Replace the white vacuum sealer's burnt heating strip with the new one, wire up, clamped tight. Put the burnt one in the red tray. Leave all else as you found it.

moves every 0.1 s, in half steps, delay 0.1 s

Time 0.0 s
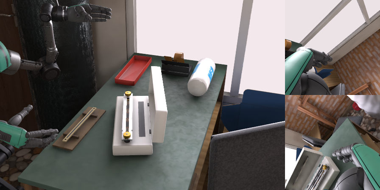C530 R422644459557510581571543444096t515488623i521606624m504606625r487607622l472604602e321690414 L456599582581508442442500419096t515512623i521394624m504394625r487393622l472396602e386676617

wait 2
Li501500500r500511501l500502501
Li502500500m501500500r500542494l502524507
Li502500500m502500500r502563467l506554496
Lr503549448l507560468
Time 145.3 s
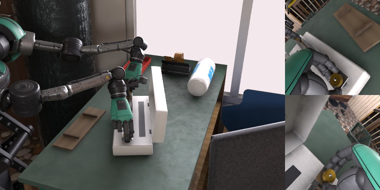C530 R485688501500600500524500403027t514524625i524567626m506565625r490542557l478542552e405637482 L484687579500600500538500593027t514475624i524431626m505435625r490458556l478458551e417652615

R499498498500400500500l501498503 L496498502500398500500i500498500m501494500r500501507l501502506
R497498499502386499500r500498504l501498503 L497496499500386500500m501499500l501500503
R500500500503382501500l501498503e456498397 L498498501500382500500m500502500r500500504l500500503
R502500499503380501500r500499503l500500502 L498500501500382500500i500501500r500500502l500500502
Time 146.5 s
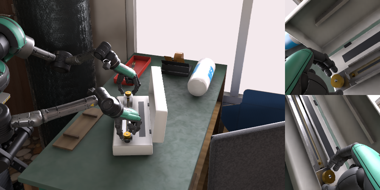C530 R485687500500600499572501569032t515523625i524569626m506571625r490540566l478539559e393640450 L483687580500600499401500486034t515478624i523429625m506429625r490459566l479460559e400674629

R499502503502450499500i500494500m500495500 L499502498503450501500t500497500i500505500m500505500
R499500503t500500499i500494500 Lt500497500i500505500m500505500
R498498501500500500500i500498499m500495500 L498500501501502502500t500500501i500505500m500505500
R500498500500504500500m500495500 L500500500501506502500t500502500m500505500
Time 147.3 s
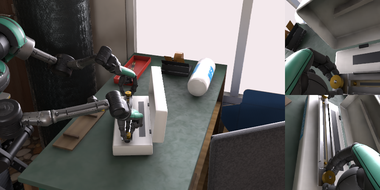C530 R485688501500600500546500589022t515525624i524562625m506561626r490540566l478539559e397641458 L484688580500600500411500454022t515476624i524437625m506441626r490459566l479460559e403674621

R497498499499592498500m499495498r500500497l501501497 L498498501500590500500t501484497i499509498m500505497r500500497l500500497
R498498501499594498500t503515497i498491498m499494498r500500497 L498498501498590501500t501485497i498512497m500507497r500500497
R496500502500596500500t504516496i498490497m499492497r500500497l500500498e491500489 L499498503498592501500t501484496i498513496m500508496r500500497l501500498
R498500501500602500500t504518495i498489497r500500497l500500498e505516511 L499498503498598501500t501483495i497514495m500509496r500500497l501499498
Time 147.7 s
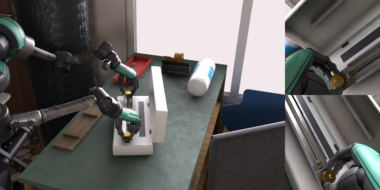C530 R485688501500600499591500541020t513527624i524562626m506562625r490540562l479540556e391638447 L484688580499600500402499517019t516472624i524436626m506441625r490460563l479460556e398672633

R498500501500610500500i498488496r500500497l500500498 L499498503497604499500i497515495r500500497l500500498
R498500501497614499500m500492497r500501497l500501498 L498498501497608499500r500500497l500500498
R496500502497616499500t505518495l500501498 L498498501498612501500r500500497l500500498
R496500502498618501500e547498589 L499498503498612501500
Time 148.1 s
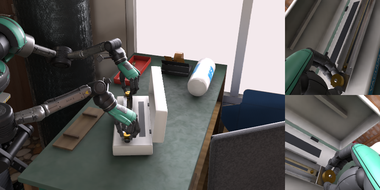C530 R485688500500600501597500476019t513528624i524561626m506561625r490540559l479540553e394640452 L484688579500600500431500573018t515472624i524436626m506441625r490460560l479460554e400669635

R496500502498606501500r500501498l500501498e545488594 L499498503498600501500r500499498l500499498
R497498503496564502500 L497496503498560501500
L497496503500524500500
Rr499502499 Lr499499499l500499499
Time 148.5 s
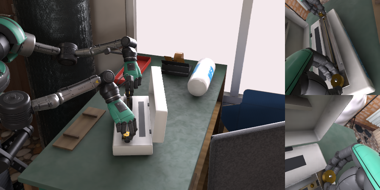C530 R485688500501600500561500421019t513527624i524561625m506561625r490542556l478542551e401638467 L484687579500600499489501599018t516472624i524436626m506441625r490459557l479459552e409662627

hold
R497500503501512502500t506521493i497488496m500491496 L498498505501510502500t501481494i498517494m499510495r500499499
R497500503500546500500t507522493i497487496m500490496 L498498505501544502500t501480493r500499499
R497500503500566500500i497487495 L498498505500564500500i497517494
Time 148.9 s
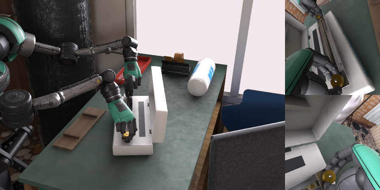C530 R485688500500600500558500419019t513528624i524561626m506561625r490543556l478542551e402638469 L484688579500600499493501600018t515472624i524436626m506441625r490458556l478458551e409661627

R497500503500548500500 L498496505500548500500
hold
hold
R497498503499502503500t506520494i498488496m499491496 L498496505503502501500t501482494i497516494m500509496
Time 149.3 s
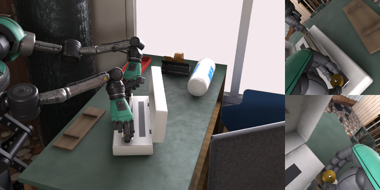C530 R485688500501600500530500405019t514528624i524562625m506561625r490543556l478542551e404639479 L484687579500600499523501597018t515471624i525436626m506441625r490457556l478458551e414655620

R497498503501504502500t502509498i499494498m500496498 L497496508503504501500t501492498i499507498m500504498
R496498502500506500500t499500500i500499500m501500500 Lt500501500i500499500m500499500
Rt500499500i500501500m500501500 L496496506500504500500i500499500
R498498501500504500500t500498500i500501500m500501500 L498496505500506500500t500502500i500499500m500499500
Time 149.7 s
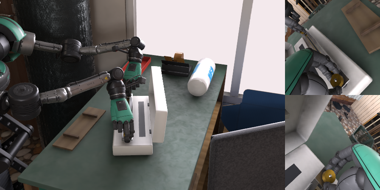C530 R485688500500600500528500404021t514527624i524563626m506562625r490543556l478542551e404639480 L484687579500600500525500597020t516472624i525434626m506439625r490457556l478458551e415655619

R498498501500498500500t500498500i499502500m500502500 L497496503501498502500t500503500i500499500m500499500
R500498500500462500500t500496500i499503500m500503500e492494454 L497498503503462501500t500504500i499498499m500498499
R500498500500420500500t501495500i499508499m500509499r500498504l500498504 L495498504503422501500t500506501i499494499m500490499r500500503l500502504
R499496498501396502500t501497500i500507499m500509499r500499503l500499503 L495498504503398501500t500504501i498494499m501489499r500501504l500501503
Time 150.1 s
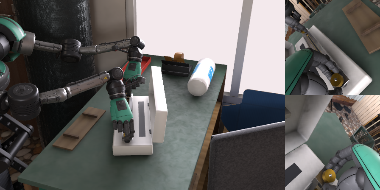C530 R485688501500600500536500407027t513524624i523566626m506565625r490543556l478542551e404638477 L484687579500600500518500598026t515475624i525431626m505436626r490457556l478458551e414656621

R497498499501390502500i501504500m500505500r500498506l501498506 L496498502500392500500i499497500m501493500r500502507l501502505
R500498500502388499500r500499504l501500503e457500405 L497498499500392500500i500501500m501499500r500501504l500500503
R502500499502388499500r500500504l500500503 L499500498500394500500r500500503l500500503
R502498499502390499500m500499500r500500502l500500502 L499500498500394500500r500500502l500500502
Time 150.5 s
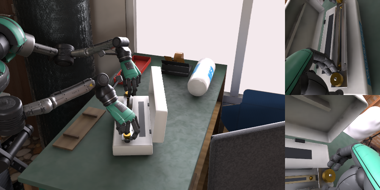C530 R485688501499600499590500457037t514521624i524572626m506573625r490541562l478540556e397638456 L484687580500600501447499585037t515479625i524427626m506427625r490459562l478460556e402667634

R502498499503390501500r500500502 L499498498499394498500r500500502
R502496499504394498500r500500502e483506479 L497498499500398500500r500500502l501500501
R502498499504400498500i500498499r500499502l501499502 L499500498500404500500t500498500i500502500r500501502l501501502e508518462
R504498498504404498500t501504500i500494499m500496500 L499502498500408500500t500495500i500506500m500504501
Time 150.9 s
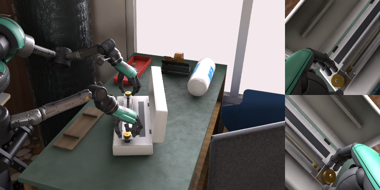C530 R485688501499600499595501532036t514521624i524572626m506572625r490541564l478540558e391640448 L483687580500600500404500528036t515479625i524428626m507427625r490459565l478460558e398671635

R503502501503404501500i500495500 L499506498501408502500t500495500
R502500504504422498500t500504500m500496500 L499502498501424502500t500495500i500506500m500505500
R499500503501458497500t500503500i500496500m500496500 L499502498501460502500t500498500i500506500m500506500
R500500500499490498500t500499500i500495500m500496500 Lt500500499i500506500m500506500
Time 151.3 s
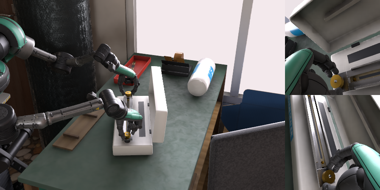C530 R485688501500600500558500582028t515525624i524567625m506568625r490540566l479539560e395643454 L484687579501600499406500467027t515475625i524434626m507432626r490460566l479461560e402674625

R500498500500504500500i500495500m500495500 L499500503501502502500i500506500m500506500
R500500500500506500500i500495500m500495500 L498500501501506502500i499501500m500506500
R500500500500506500500i500497500m500495500 L500502500501506502500t500496500i499504499m500502499
R499500498500520500500i499499500m499500500 L498502501501522502500t501487497i498507497m499504497r500499498l500499498
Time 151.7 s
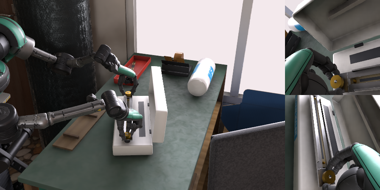C530 R485688501500600500555500583024t515524624i524562626m506563625r490540566l479539560e395643455 L484687579500600499407500464023t515476624i525438626m507438626r490460566l479461560e402674624

R497500499498554501500t501508499i499496499m500498499r500500499l500500499 L498500501500554500500t502480495i498511496m499507496r500500497l501500497
R497500499498578501500t501516497i498493498m500494497r500500497l501500497e476480458 L499500503500578500500t501479494i498512496m499508496r500500497l501500497
R497498499500560500500t502520495i498490496m500490496 L499498503499560498500m500507497r500500497l501500497
R499498498502526499500m499489495r500500497l501501497 Li498514496r500500497
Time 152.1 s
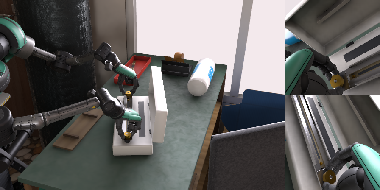C530 R485688501500600500578501562021t514527624i524561626m506563626r490540565l479539559e392641449 L484687580500600500400500495018t516472624i524437626m506440624r490460564l479461557e400673630

Rr500500497l501500497 L499498498500506500500i498515495m500504499r500500497l500500498
Rt505517495l500500498 Lt499482495r500500497l500500498
Rr500500497l500500498
R499498498499506498500t505519494i498490496m500489495l500500498 L497498499500504500500t500480494m500505498r500499497l500499498
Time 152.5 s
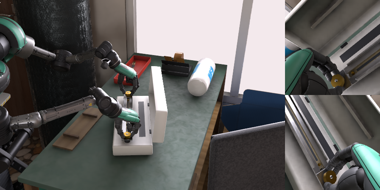C530 R485688501500600501585500553019t513528624i524560625m506562625r490540561l479539555e391640448 L484687580500600500400500507017t516472624i525437626m506441624r490460560l479461554e399673632

R499498498498534501500t505520494i498489496m500488495r500501497l500501498 L497500499500534500500t501479493i497516494m500506497
R501496497498564501500l500501498 L498500501500566500500t501478493l500499498
R501496497500556500500r500501498 L498500501498556501500r499499499l500499499
Rt506521493r500501499l500501499 L498498501498526501500
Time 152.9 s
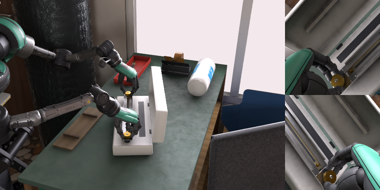C530 R485688501499600500594501533018t513528624i525560625m506562625r490541558l479540553e391639447 L484687580500600501404500528017t515471624i525437626m506441624r491459557l479460552e398672635

Lt501480493i496518494r500499499l500499499
R499496498500502500500 L497498497500502500500
R499496498t507521493i497489496r499501499l500501499
L497500499i496518493r499499499
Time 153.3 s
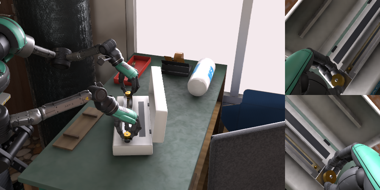C530 R485688501500600500598500522018t513528624i525560625m506562625r490541557l478541552e391639447 L484687580500600500408500539017t515470624i525436626m506441624r490458556l478458551e398671636

R499496498500504500500 L497500499500506500500
R499496498500534500500 L497500499500534500500
R499496498500564500500t508520494r500501500 L497500499500564500500
R499496498500556500500 L497500499500556500500
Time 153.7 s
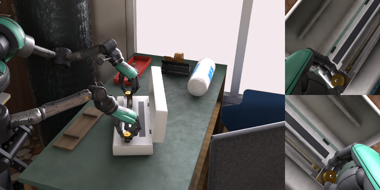C530 R485688501500600500600500508018t513528624i525560625m506562625r490542556l478542551e392638449 L484687580500600500414500552017t516470624i523436626m506441624r490458556l478458551e399670636

R497496499499528498500 L497500499500528500500
Rt510521493 Lt497480493i498520493m500504499r500499500
hold
R498496496501504502500
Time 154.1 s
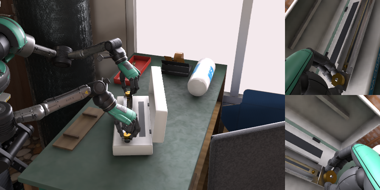C530 R485688501501600500599499489018t512528624i525560625m506562625r490543556l478542551e393638450 L484687580500600500425500567017t518470624i523436626m506442624r490457556l478458551e399669636

R498496496499534503500e512490519
R497496497498566501500 Lt495480493
R497496497500558500500
R497498497500528500500t511521493i496488496m500487494
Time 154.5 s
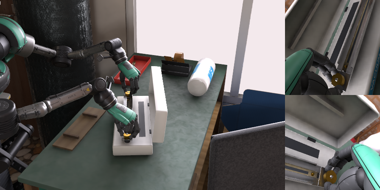C530 R485688501500600500595500468019t512528624i525560625m506563625r490543556l478542551e395637454 L484687580500600500425500567017t517470624i523436626m506442624r490457556l478458551e399669636

hold
hold
hold
hold
R499498503500538500500t512521493i497486495m499489495
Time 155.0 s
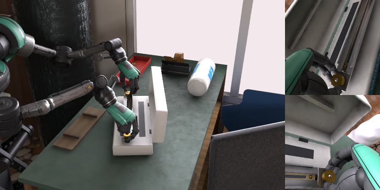C530 R485688500500600500590500457019t513528624i524562626m507561625r490543556l478542551e396637456 L484687580500600500425500567017t515470624i523436626m506442624r490457556l478458551e399669636

R496498502500568500500e530496557
R497498503500558500500
Rt504520493i498487495m499487494
Lt497480493m500503499
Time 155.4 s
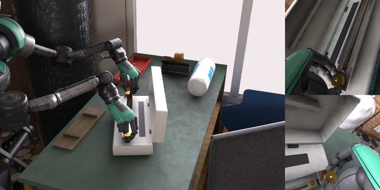C530 R486688501501600500572500431014t525533623i523560625m506563625r490543556l478542551e400637463 L484688580500600500425500567016t515470624i523436626m506442624r490457556l478458551e399669636

Rt494512496m499485493
L496498500500508500500
Rt492512496 L496500500500538500500
L497500499500566500500
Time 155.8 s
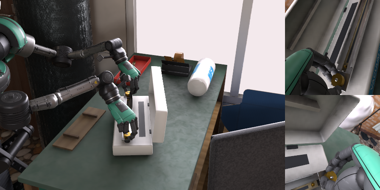C530 R486688501501600500572500430013t525533622i523559625m506563625r490543556l478542551e401637464 L484687580500600500428500570017t515470624i523436626m506442624r490457556l478458551e399669636

Rt491513496 L495498498500554500500
L492498497500526500500t502486495i498521492
Rt490514495i499491497 Lt505487496m500499500
Li499520493
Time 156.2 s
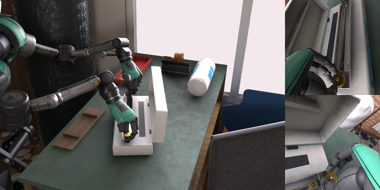C530 R486688501500600500572500430013t524532623i523558625m506562625r490543556l478542551e401637464 L485688580500600500451501587010t508466622i523437626m506444624r490457556l478458551e403667633

Rt493510497i499494498m500489496 Lt504491498i499514496m500503498
Rt497504499i499498499m500496499 Lt501497499i499505499m500502499
Rt500499500i500501500m500501500 Lt499500500i499500500m500500501
Ri500501500 Lt500501500i499499500m500497501
Rt499498500i500501499m500501499 Lt501502500i499499500m500497501
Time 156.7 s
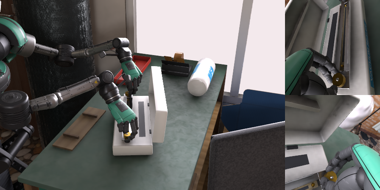C530 R486688501500600500572500430016t525532623i523561625m506565626r490543556l478542551e400637464 L485687580500600500451500587012t507467622i523434627m506444623r490457556l478458551e403667634

Rt499497500i499501499m500501499 Lt501503500i499499499m500497500
Rt498493500i499506499m500504499r500499501l500499501 Lt502506500i500496499m500492500r500501501l500501501
Rt493488501i499512500m500509500r500500503 Lt504512501i500491498m501483500r500501502
Rt492490501i500512500r500499504l501498505 Lt505510502i501492499m501482501r500502506l500501504
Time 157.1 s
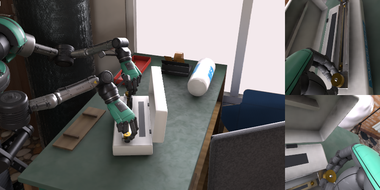C530 R485688501500600500571500430027t523526623i523567625m506568625r490542557l478541551e400637464 L484688579500600500452500588023t509472622i523430626m506437624r490458556l478459551e403667633

Rt494495501i501507501m500504501r501497505l501499503 Lt504506502i501497500m501489501r500501504l501503505
Ri501501500r500498506l501499506 Lt503502501m500499501r500501507l501501506
R500498500t498501500 L501498502
R500494500t499501500r500501503l500500504 L501494502r500501503l500499503
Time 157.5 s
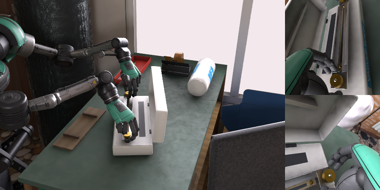C530 R485688500500600500571500430042t516519624i524576625m506574626r490540563l478540556e400637464 L484687579500600500452500588041t514480624i524425625m507423625r490459562l478461556e403667634

R500488500r500500502 L498488501t501501500m500501500r500500502l500500502
R500480500t500498501i500502501m500503500 L498480501t501503500i500498500m500498500r500500501
R498466501 L500464500
R496452502t500498500 L500450500500496500500l501500500
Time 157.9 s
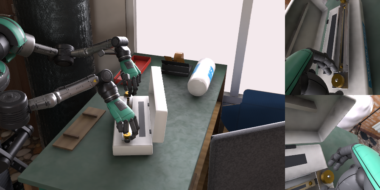C530 R485685500500600500571500430042t515519624i524575625m506575626r490540566l478539560e400636464 L484685580500600500452500588041t515481624i524425626m506425625r490460566l478461560e403666634

R485438500498492494500 L497444499499484498500
R470432500494484490500 L494448500498472494500
R454442499491476484500e472474442 L492456501497464493500
R447456502492472481500 L491468499496462491500
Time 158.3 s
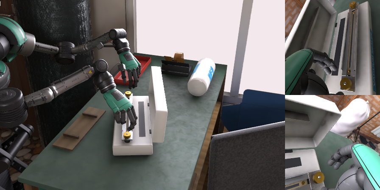C530 R481672501505600498576494436045t515517624i524577626m506577626r490540566l478540560e397631456 L483674580503600499441502580044t515483624i524423626m506423625r490460566l479461560e403664636

R444468501492470481500 L492478501497460493500
R446470500492468481500 L494482500495460493500
R446472500491468482500 L494484500495462493500
R446472500492470481500 L492484501497462493500
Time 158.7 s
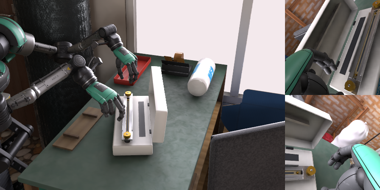C530 R472666501518598495585481452046t515517624i524577626m506577626r490540566l478540560e391629446 L482670580508600498423507563045t515483624i524423626m506423625r490460566l479461560e401665638

R446470500492470481500 L492484501497462493500
R445470499492470481500e448492452 L493486499497460493500
R445470499492470481500e444490452 L493486499496460491500
R446472500492470481500e440492453 L493486499496462491500
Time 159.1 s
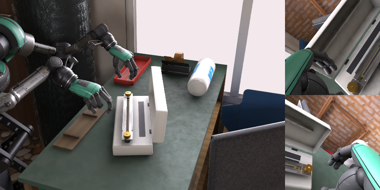C530 R461660501533594494590467472046t515517624i524577626m506577626r490540566l478540560e381628436 L481667580514599498409513540045t515483624i524423626m506423625r490460566l479461560e399666640

R449474502492472481500 L491488499497462493500
R455476501493476483500 L493486499497462493500
R472486501494484492500 L494486500497462493500
L494486500497462493500
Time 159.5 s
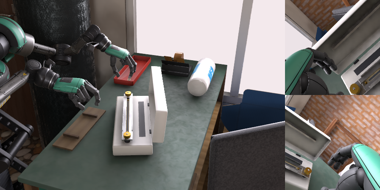C530 R450654501547588497588453494046t515517624i524577626m506577626r490540566l478540560e368628427 L480664580521598500403521510045t515483624i524423626m506423625r490460566l479461560e400668637

L493486499497462493500
R502500499 L496486500498464494500
L496490500498476496500e514494486
L497496499
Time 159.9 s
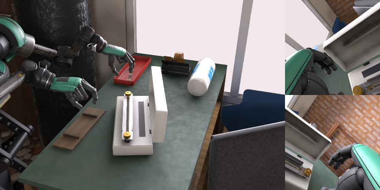C530 R450654501547588497588453496046t515517624i524577626m506577626r490540566l478540560e368628426 L479661580525597503404525486045t515483624i524423626m506423625r490460566l479461560e402668633

hold
hold
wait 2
R499500498
hold
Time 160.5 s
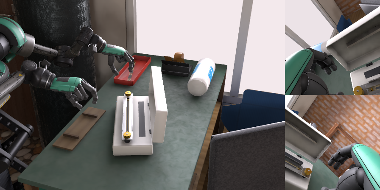C530 R450653501547588497588453495046t515517624i524577626m506577626r490540566l478540560e368628426 L479661580525597504405526482045t515483624i524423626m506423625r490460566l479461560e403667633

hold
R500500500
hold
hold
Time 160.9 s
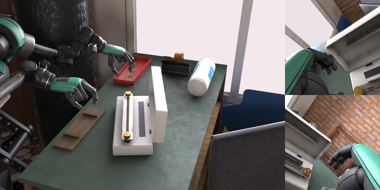C530 R450654501547588497588453496046t515517624i524577626m506577626r490540566l478540560e367628426 L479661580525597504405526482045t515483624i524423626m506423625r490460566l479461560e403667633

hold
hold
hold
hold
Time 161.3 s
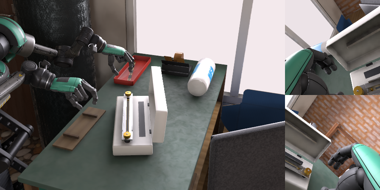C530 R450654501547588497588453495046t515517624i524577626m506577626r490540566l478540560e367628426 L479661580525597504405526482045t515483624i524423626m506423625r490460566l479461560e403667633

done
